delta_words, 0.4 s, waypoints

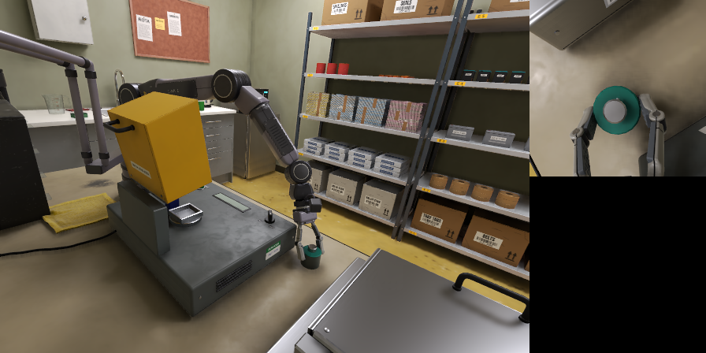R 141 401 537, 21 89 -41, -89 0 -46, 47. Camera 436, 2 36 93, 100 -6 0

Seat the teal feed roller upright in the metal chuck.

R left 36 up 93 near 15 cw 12 close 17
